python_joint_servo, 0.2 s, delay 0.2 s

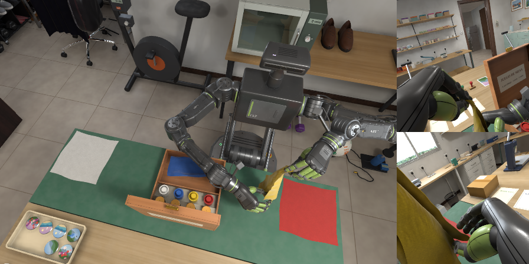R joints 85 35 -79 91 120 -33 30, 514 51 932, -35 80 -49, 89 45 10, 20, tips 15 29 125, 21 64 125, 4 64 125, -13 65 121, -28 67 109. L joints 130 51 -90 110 87 -50 66, 477 73 1137, 31 -55 -78, -87 17 -46, 0, tips 13 -47 123, 23 -50 126, 3 -45 124, -12 -47 122, -28 -48 110. Torso joints 229. Base. Camera 862 -153 1864, -53 -12 -84, -24 97 1
right.servo_j([1.483, 0.608, -1.383, 1.582, 2.102, -0.584, 0.525])
right.gripper.move(0.020)
right.move_thumb(0.015, 0.029, 0.125)
right.move_index(0.021, 0.064, 0.125)
right.move_middle(0.004, 0.064, 0.125)
right.move_ring(-0.013, 0.065, 0.121)
right.move_little(-0.028, 0.067, 0.109)
left.servo_j([2.274, 0.885, -1.564, 1.927, 1.516, -0.870, 1.160])
left.gripper.move(0.000)
left.move_thumb(0.013, -0.047, 0.123)
left.move_index(0.023, -0.050, 0.126)
left.move_middle(0.003, -0.045, 0.124)
left.move_ring(-0.012, -0.047, 0.122)
left.move_little(-0.028, -0.048, 0.110)
torso.move(0.229)
base.move(0.000, 0.000, 0.000)

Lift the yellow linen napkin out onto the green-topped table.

right.servo_j([1.483, 0.609, -1.383, 1.582, 2.102, -0.585, 0.525])
right.gripper.move(0.010)
right.move_thumb(0.015, 0.035, 0.125)
right.move_index(0.021, 0.060, 0.125)
right.move_middle(0.004, 0.059, 0.125)
right.move_ring(-0.013, 0.060, 0.121)
right.move_little(-0.028, 0.062, 0.109)
left.servo_j([2.273, 0.885, -1.565, 1.927, 1.516, -0.870, 1.161])
left.move_thumb(0.019, -0.074, 0.108)
left.move_index(0.018, -0.029, 0.116)
left.move_middle(0.006, -0.038, 0.120)
